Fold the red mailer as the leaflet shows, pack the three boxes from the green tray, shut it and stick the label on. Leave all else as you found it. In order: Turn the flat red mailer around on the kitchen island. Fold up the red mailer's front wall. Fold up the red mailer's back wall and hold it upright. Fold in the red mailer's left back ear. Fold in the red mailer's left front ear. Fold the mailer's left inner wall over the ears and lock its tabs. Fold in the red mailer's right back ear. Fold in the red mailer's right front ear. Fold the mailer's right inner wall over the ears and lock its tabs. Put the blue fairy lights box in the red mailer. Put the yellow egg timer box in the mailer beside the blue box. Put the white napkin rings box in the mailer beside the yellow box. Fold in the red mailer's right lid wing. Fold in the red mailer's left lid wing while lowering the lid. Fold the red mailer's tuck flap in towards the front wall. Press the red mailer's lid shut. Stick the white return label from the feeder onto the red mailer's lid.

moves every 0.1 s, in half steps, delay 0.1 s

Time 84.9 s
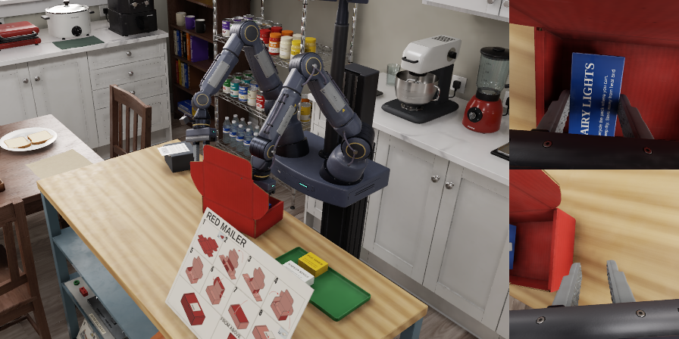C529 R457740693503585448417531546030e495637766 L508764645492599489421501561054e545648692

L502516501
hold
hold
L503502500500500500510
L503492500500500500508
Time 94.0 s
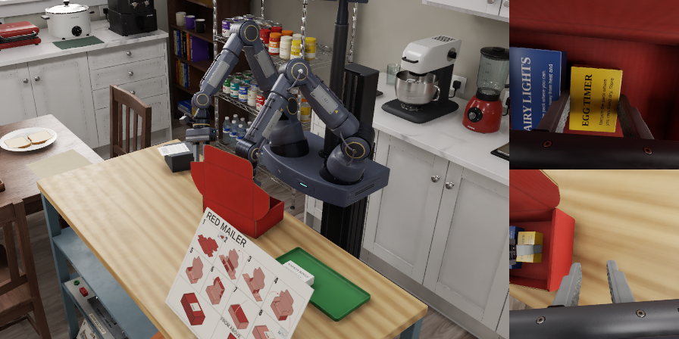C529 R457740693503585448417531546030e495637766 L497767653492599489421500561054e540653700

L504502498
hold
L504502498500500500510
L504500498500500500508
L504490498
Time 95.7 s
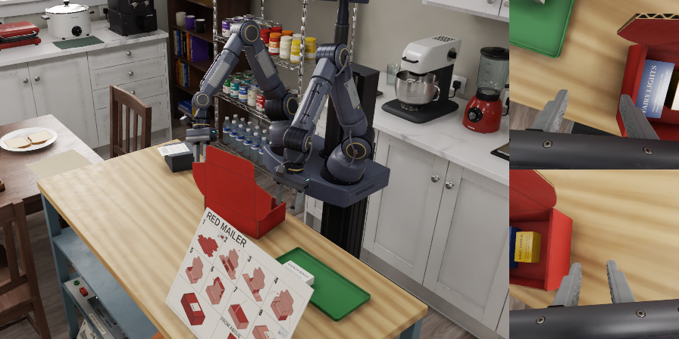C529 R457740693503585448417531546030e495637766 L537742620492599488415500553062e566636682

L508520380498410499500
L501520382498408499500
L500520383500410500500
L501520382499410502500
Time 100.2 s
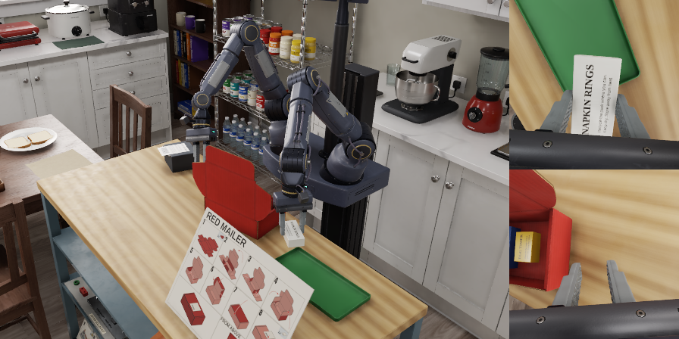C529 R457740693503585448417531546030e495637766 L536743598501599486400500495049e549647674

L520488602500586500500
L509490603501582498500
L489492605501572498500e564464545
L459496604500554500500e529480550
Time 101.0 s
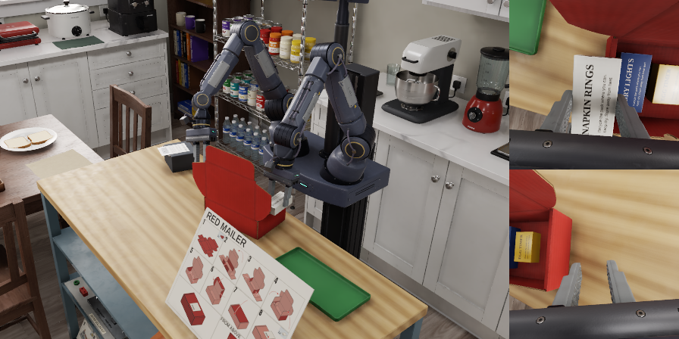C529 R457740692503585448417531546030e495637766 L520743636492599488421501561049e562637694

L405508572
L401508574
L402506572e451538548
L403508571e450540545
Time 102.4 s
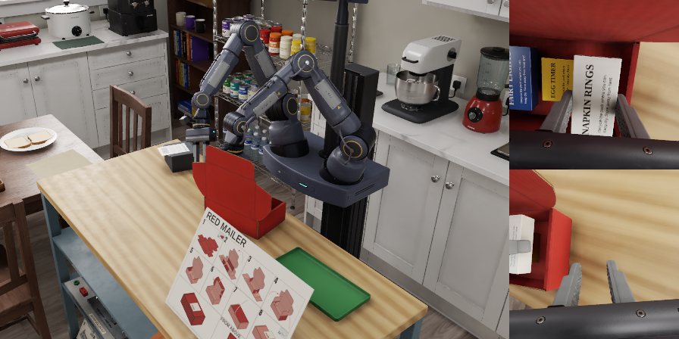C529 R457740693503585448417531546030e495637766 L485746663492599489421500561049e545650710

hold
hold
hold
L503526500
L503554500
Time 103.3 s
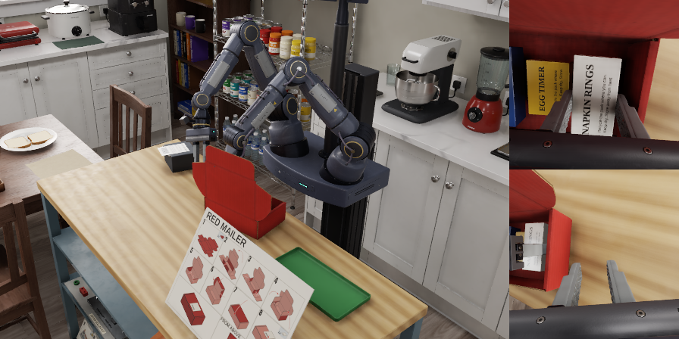C529 R457740693503585448417531546030e495637766 L485762663492599489421500561049e538656708

L500520503
L503520500
L512514492
L520506485
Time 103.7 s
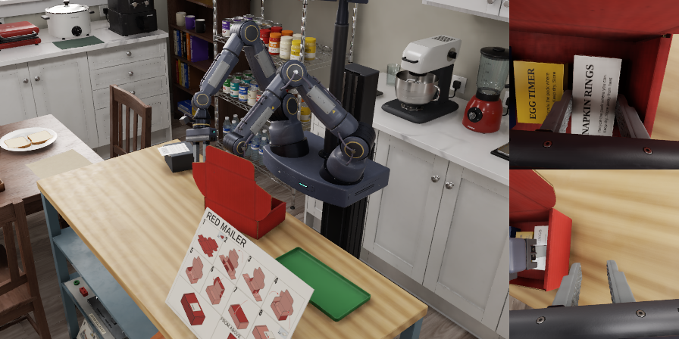C529 R457740693503585448417531546030e495637766 L485766662492599489421500561049e536657707

L517504488
L509506495e494506501
L503506500
hold
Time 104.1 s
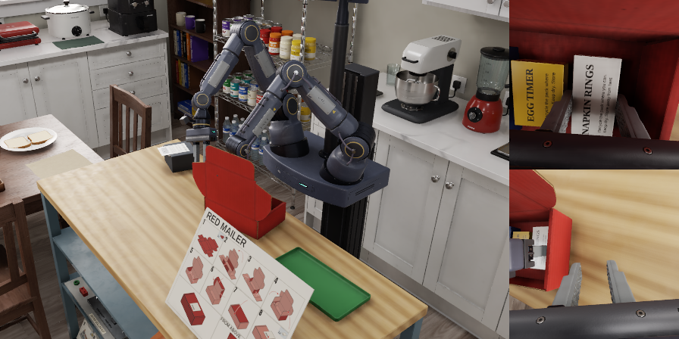C529 R457740693503585448417531546030e495637766 L487767661492599489421500561049e536657707

hold
R503498500500500500514 L503502500500500500510
R501498498502502494500 L503494500500500500508
R496498489511520468500 L503462500
R492496478521538440500 L506428499499500502500
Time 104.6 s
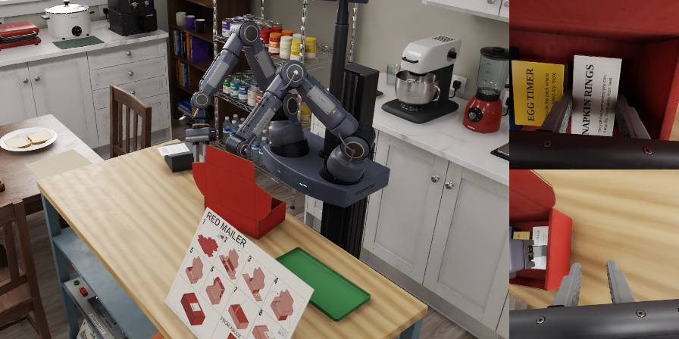C529 R456740692508586450423537551033e494638764 L487764661492599489421500561058e538656707

R492494472528546425500 L519414492496500505500
R492494475529546420500 L539426480489500507500
R492496475529548420500 L561454470483500512500
R490496474529548420500 L576478464480500515500
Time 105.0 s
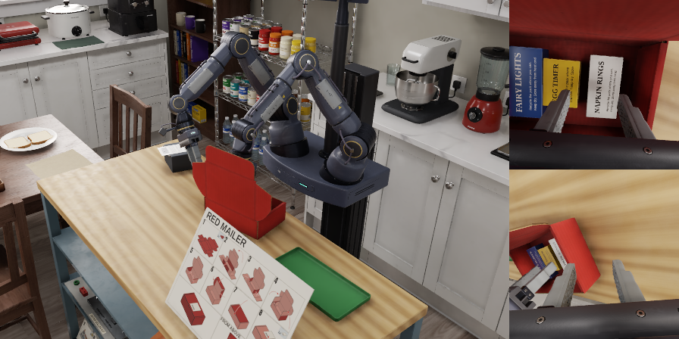C529 R454739686540582459472554579044e484647748 L493750657486597482421500561057e549646710

R490496468529548420500 L583492459478500518500
R485496459527548419500 L584496458478500518500
R475500436526548421500 L583498459476500517500
R463506413526546423500 L583498459476500517500
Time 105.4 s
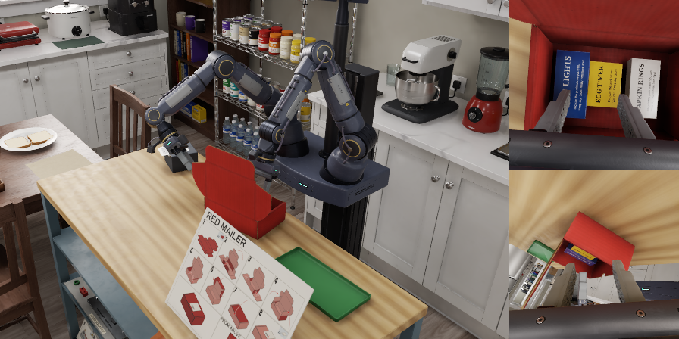C529 R450739678567559455528536589044e470665738 L510749649474591468421500562057e561639708

R456510396527546426500 L583498459476500517500
R455510394523542434500 L577496462479498516500
R470504426514530455500 L552496475486498511500
R487500469 L523498491
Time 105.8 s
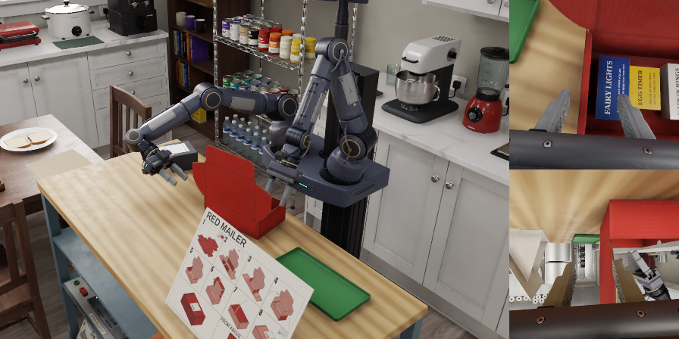C529 R441741659575536444559501580044e460693730 L525748641465582455421500561057e571633700

R497496495 L506498499497500500500
hold
hold
hold
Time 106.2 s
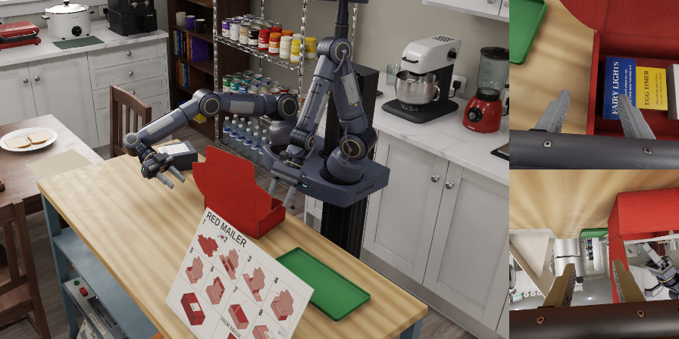C529 R440741658574534442561500579044e460694730 L525748641465582454421500561057e571633700

R503498500500500500500
R506496499
hold
hold
hold
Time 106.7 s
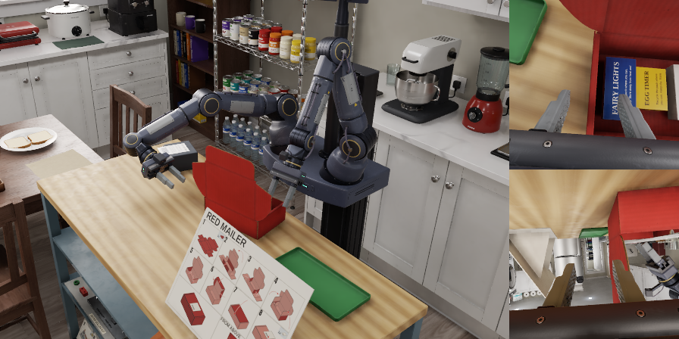C529 R441741658574534443561500579044e460694730 L525748641465582454421500561057e571633700

L500504497500500500465
R504498498 L496512492
R518498491 L490526484
R532498483 L483540476
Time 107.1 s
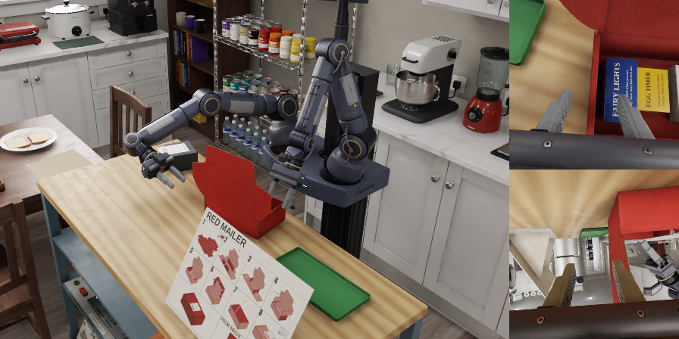C529 R442741657574534442561500579044e461693730 L524751639465582454421501561041e568634696

R541498479 L482548472
R541498479 L482548475
R526498487 L489530486
hold
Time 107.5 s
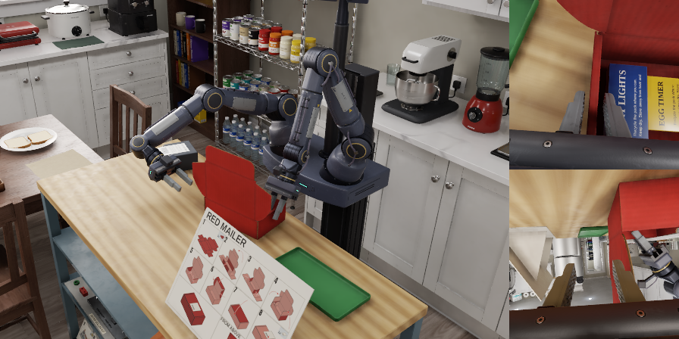C529 R449741653574534443561500579044e463687728 L520760634465582454421501561022e558639685

R503498503 L502498501
hold
hold
R519498518e509476502 L502498501500500500478
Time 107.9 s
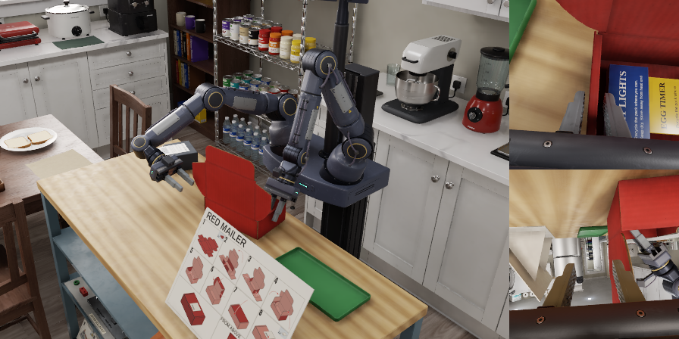C529 R449741653574534442561500579044e463687728 L520760634465582454421500561022e558639685

R538498536
R554496542
R560496531
R562496512 L503500500
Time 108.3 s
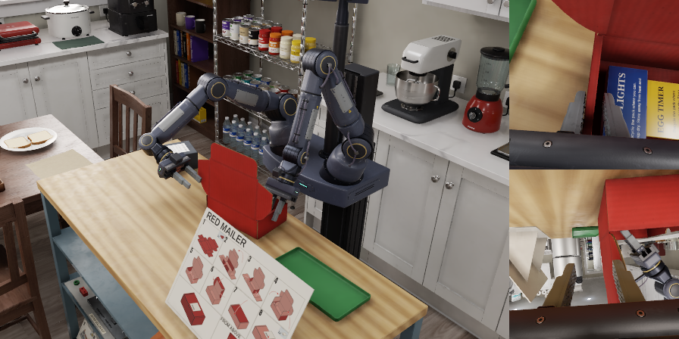C529 R458740660574534442562500579043e467675731 L520760635465582455421501561011e558639685

R562490497
R560474484
R547456477
R537446471
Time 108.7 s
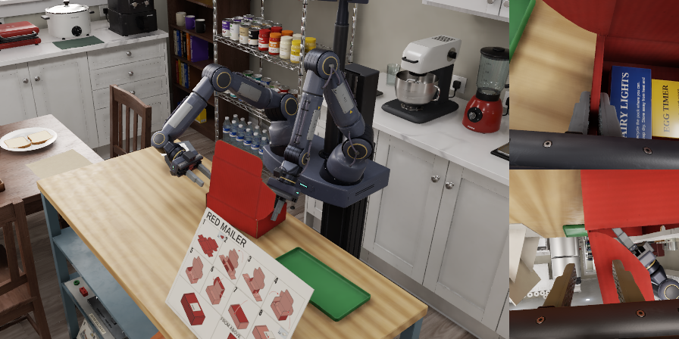C529 R468736658574534442561500579044e472668732 L520760634464582455421500562009e559639684

R528448466
R519446461
R512450463
R509466476
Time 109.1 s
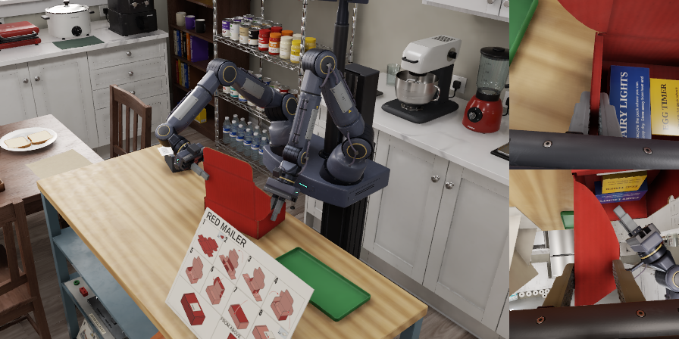C529 R472726650574534443561500579044e476664731 L520760634465582454421501561009e558640686

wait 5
L500500503
hold
hold
R500500500500500500490 L500500503502500501510
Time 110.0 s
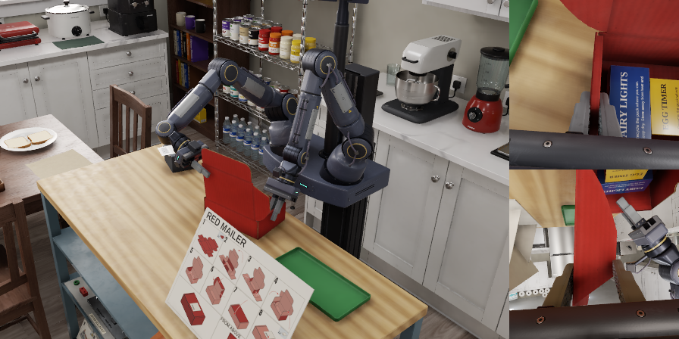C529 R473724649574534443561500579044e476663731 L520760634465582454421501561009e558640686

R501500498500500500490 L500500503502500501509
R503498500500498500490
R504498498500498500460 L503492505500502500500
L519460518502502501500
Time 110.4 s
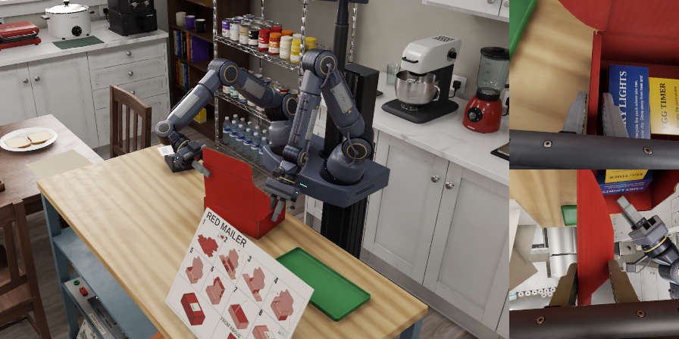C529 R472724649575534444560500580035e476664730 L520760635465582454421500561018e558639686

L533430529505502504500
L536432516515508510500
L533452491525512513500
L531464468529512516500
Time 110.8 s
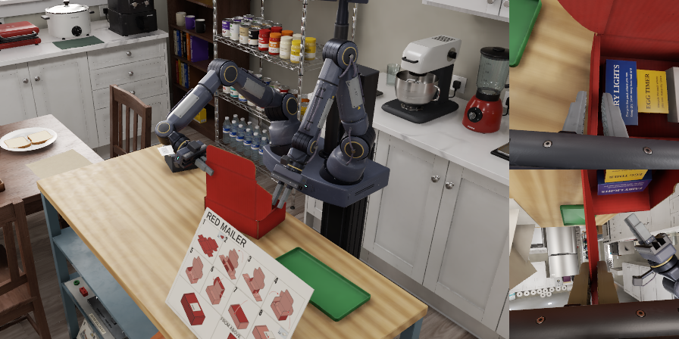C529 R472724649575534444560500580007e476664730 L526748638458584465424489564018e582631682

L525470469526512516500
L520476475520510514500
L518480478517508511500e567514456
L516484480515508510500e540508476
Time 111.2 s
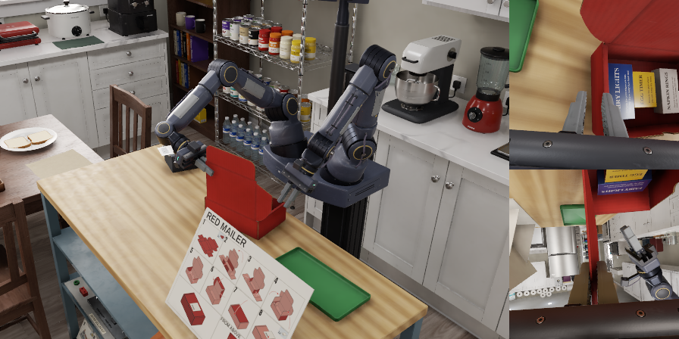C529 R473724649575534444560500580007e476664730 L531743632448584482431472567018e604633667

L514484480515508510500
L515484481515508510500
L514478470524512515500
L513466449536518522500
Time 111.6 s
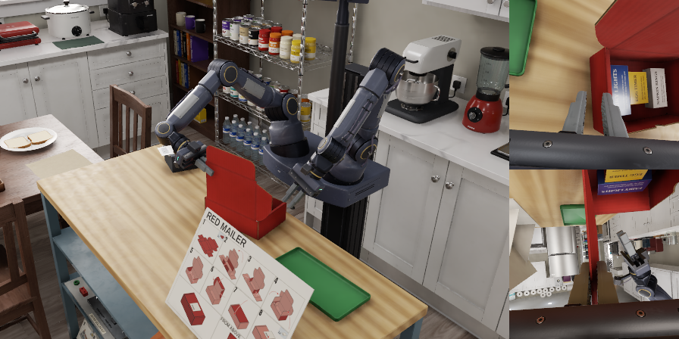C529 R473724649575534444560500580007e476664730 L533740627441580497439458566018e608634664

L499458429539520524500
L471458422533518522500
L446460424529516518500
L433462427527514514500
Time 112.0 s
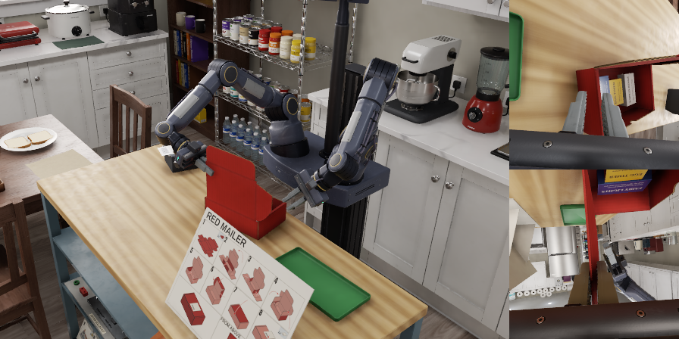C529 R473724649575534444560500580007e476664730 L528731611430568524456433560018e598640650

L429472457521510512500
L421490505514506509500
L440502542506502505500
L483502553503500503500
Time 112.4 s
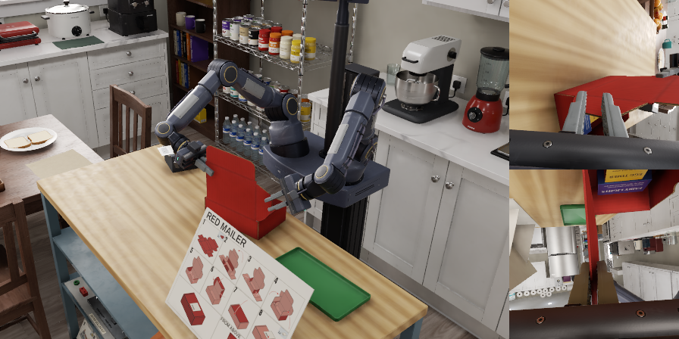C529 R473724649575534444560500580007e476664730 L513728609428560535463424554018e589646643

L521500551
L532498549500500500500e518478528
L525500554
L510500560
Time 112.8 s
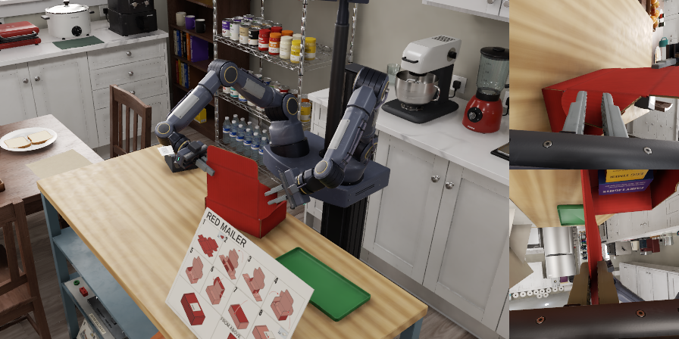C529 R473724649577534446558500582008e476664729 L518728618427559534463424554018e594642648

L495500560
L480500559
R502500504493508505500 L484504551
R510500516480508515500e512470523 L496510546
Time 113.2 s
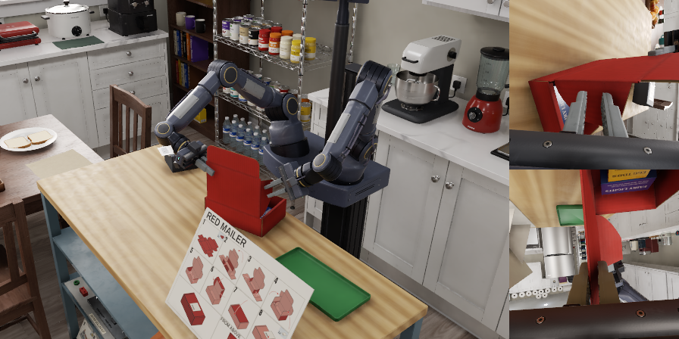C529 R473724650577534445558501582009e476664730 L516728628427559534463424553017e596639652

R521504528467508525500e516458537 L511520543
R529510537459506531500e513454547 L521528541
R534516541455504533500e508462550 L525534539
R534522543452504536500 L525540536
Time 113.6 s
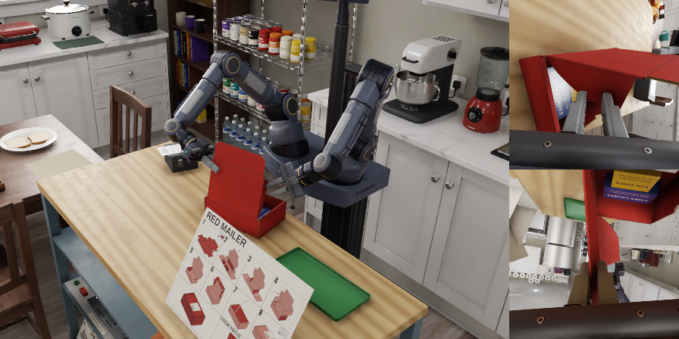C529 R478726657569532435556534576007e478656739 L520733636427559534463424553018e598639653

R531528541454504534500 L520544529
R529532537455502533500 L517546524
R526534532459500531500 L514544521
R521534528462500528500 L510542516
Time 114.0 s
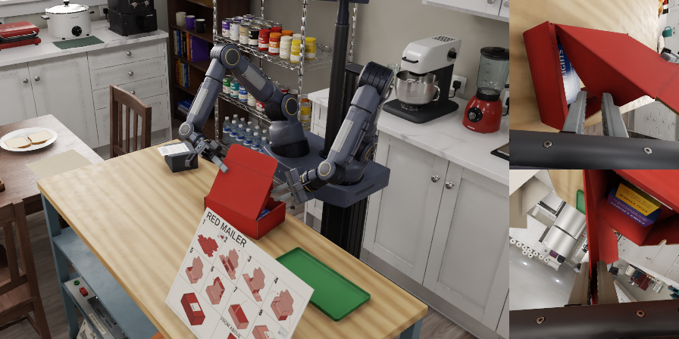C529 R484732664560525424544568558007e476654747 L523742641427559535463424553018e596641650

R516526521472500521500 L507532511
R510514513 L503516505
R503502505496498502500
R503500503
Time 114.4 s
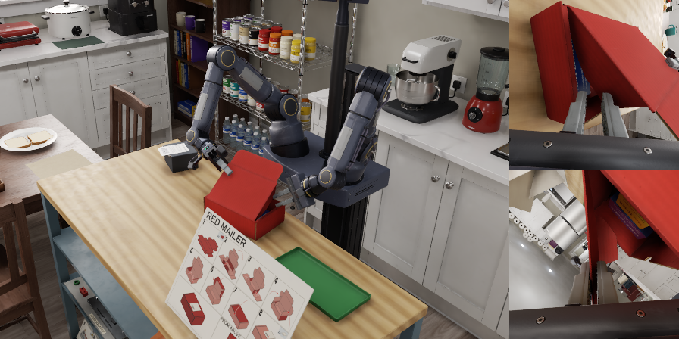C529 R486735667558521421537579549007e474656748 L524747642427559535463424553018e595643647

hold
hold
L527466483498500493500
L551432469495500483500
L545410480493498468500
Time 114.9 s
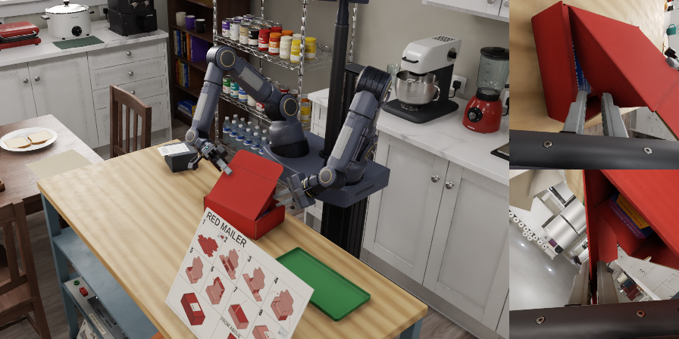C529 R486735667559521422537579549007e473656748 L527743640430562534461426554018e600639653

L522410505490496456500
L499410520486496450500
L486412530486496450500
L466426542487496459500
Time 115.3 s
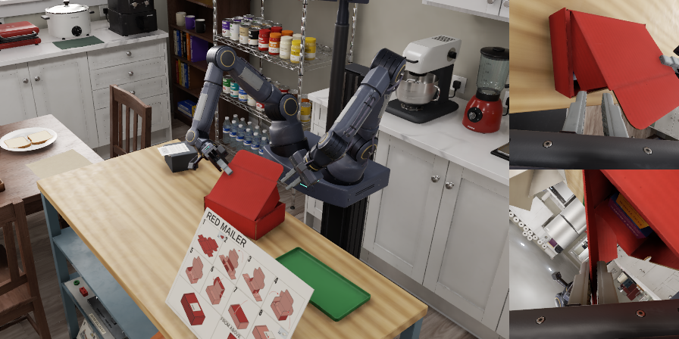C529 R486735667559521422537579549007e473657748 L531724641451583528440445558018e611634668

L436460559492496475500
L415488572
L405500578
L403500578
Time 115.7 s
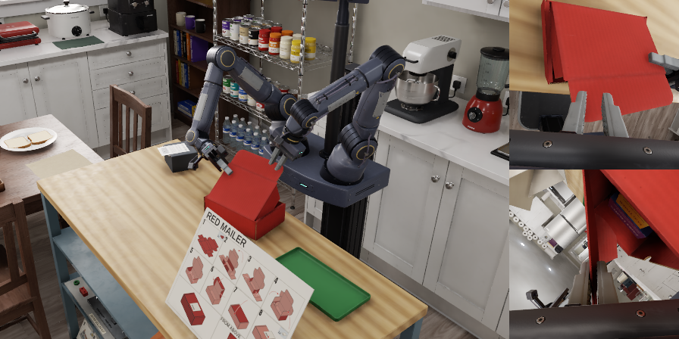C529 R486735667559521422537579549007e473657748 L517717653465591522431459560018e603633667

L404502576
L420510572
L458528561
L492538548496500505500
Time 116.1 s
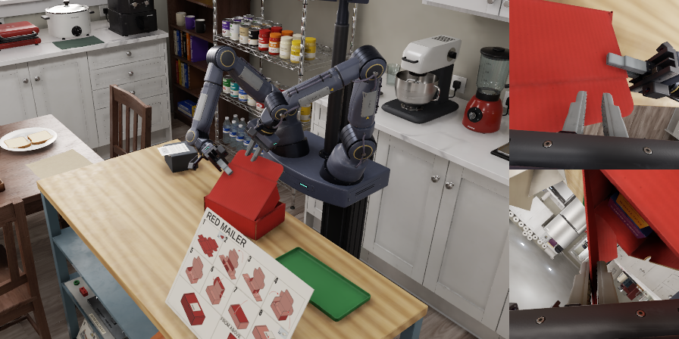C529 R486735667559521422537579549007e473657748 L499719668465591522431459560018e590633668

L512538533494500508500
L518536522492500509500
R501498498 L517542517491500508500
R501496498497502500500 L514548514491500508500
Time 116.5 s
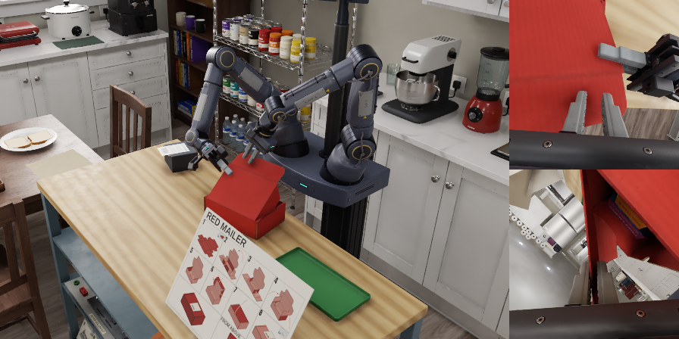C529 R486736667559521422536579549007e473657748 L500726674460590518433458562017e591633669

R501496498494502501500 L511548509492500506500
R503496500494504501500 L507544504491500505500
R503496500493504502500 L504548501491500505500
R503494503490502502500 L501548496491500505500
